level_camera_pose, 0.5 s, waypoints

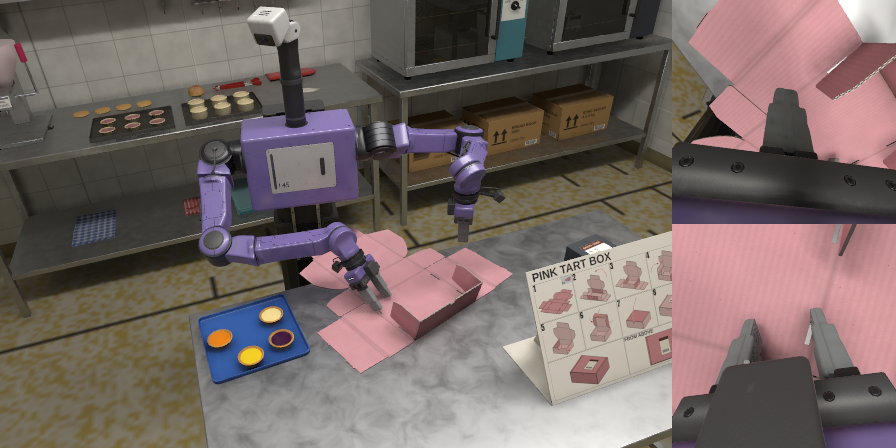R 60 977 1136, 50 82 -28, -49 0 -87, 50. L 302 860 1249, 1 100 0, -28 0 -96, 0. Base. Camera 1838, -4 54 84, 100 7 0
R515744534550582472451500413050 L575715562501600500472500404000 B500500500

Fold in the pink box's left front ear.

R504745529546582467442500419050 L567715551501600500462500407000 B500500553
